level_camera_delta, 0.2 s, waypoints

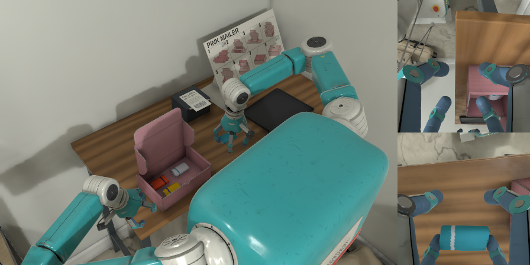R 109 932 911, 0 100 -1, -98 1 21, 73, tips 0 -40 123, 39 0 123, 0 46 123, -45 0 123. L -172 947 641, 35 88 31, -94 34 11, 50, tips 0 32 123, 32 0 123, 0 -31 123, -32 0 123. Base. Camera 1841, 0 70 72, 100 1 0

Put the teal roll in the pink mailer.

R449503452500482501485t500500500i500500500m500463489r534500490 L500500500500500500501t500500500i500500500m500500500r500500500 B500500500
